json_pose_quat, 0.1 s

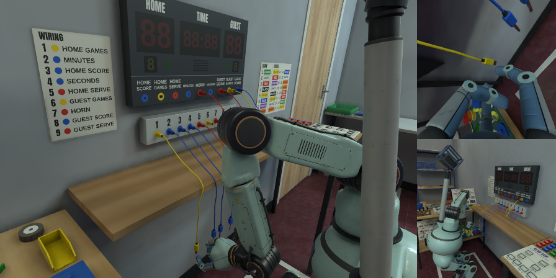R 320 240 652, 86 -6 -51, -50 6 -86, 38, tips 0 29 102, 23 13 147, -23 13 147. Base. Camera -92 719 1262, 62 -72 -32, -74 -67 5
{"arm": {"position": [0.320, 0.240, 0.652], "rotation": [0.341, -0.584, 0.642, -0.361], "gripper": 0.038, "thumb": [0.000, 0.029, 0.102], "index": [0.023, 0.013, 0.147], "middle": [-0.023, 0.013, 0.147]}, "base": [0.000, 0.000, 0.000]}

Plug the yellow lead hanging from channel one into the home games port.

{"arm": {"position": [0.326, 0.235, 0.650], "rotation": [0.353, -0.613, 0.614, -0.349], "thumb": [0.000, 0.028, 0.102]}}
